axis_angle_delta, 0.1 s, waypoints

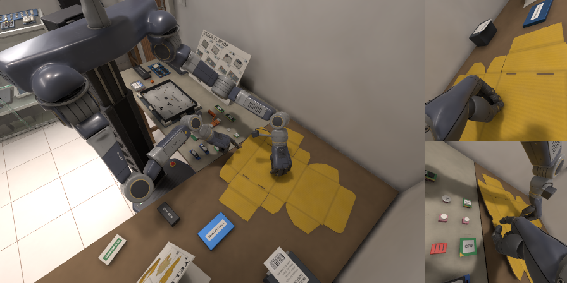R 398 107 42, 9 -1 -100, 83 56 7, 0, tips 33 78 94, 21 122 116, 5 40 64, -10 37 59, -22 37 55. L 644 134 16, 2 -1 -100, -57 82 -2, 0, tips 13 -45 122, 22 -46 124, 5 -49 124, -12 -51 122, -28 -53 109. Base. Camera 647 -389 805, -32 53 -78, 87 50 -2

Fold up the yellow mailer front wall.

right position: -0.5 0.1 -1.8; rotation: -0.32 0.45 -0.83 0.3; thumb: 0.0 -0.1 0.0; index: 0.7 -1.1 0.5; middle: 0.0 -0.1 0.0; ring: 0.0 0.0 0.0; little: 0.0 0.0 0.0
left position: -0.6 0.0 -2.0; rotation: 0.26 0.96 0.10 1.4; thumb: 0.6 -2.5 -1.3; index: -0.2 1.2 -0.6; middle: 0.0 0.7 -0.4; ring: 0.0 0.0 0.0; little: 0.0 -0.1 0.1
base: 0.0 0.0 0.0
